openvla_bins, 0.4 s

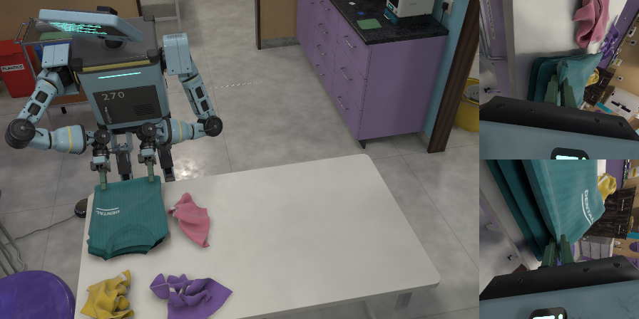R -557 115 1913, 14 97 -20, 5 -21 -98, 8. L -366 84 1934, 15 97 -19, 6 -20 -98, 7. Base. Camera 2172, -5 -76 -65

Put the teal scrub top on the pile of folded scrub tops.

128 129 131 128 128 128 17 128 129 131 128 128 128 13 128 128 128
